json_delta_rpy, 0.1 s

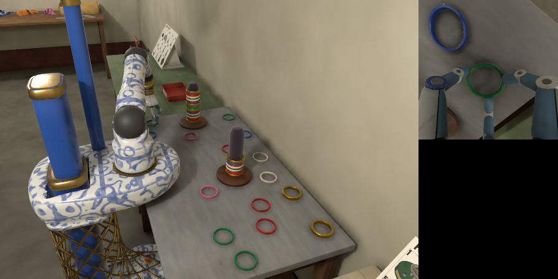R 210 536 21, 1 -18 -98, -8 98 -18, 62, tips 0 -47 149, 30 18 134, -29 18 134. Base. Camera -10 -991 837, 29 80 -52, 94 -33 2

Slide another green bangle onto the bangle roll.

{"arm": {"position": {"x": 7.4, "y": -16.4, "z": 12.1}, "grip": 0.35, "thumb": {"thumb_x": 0.0, "thumb_y": 1.0, "thumb_z": -0.1}}}
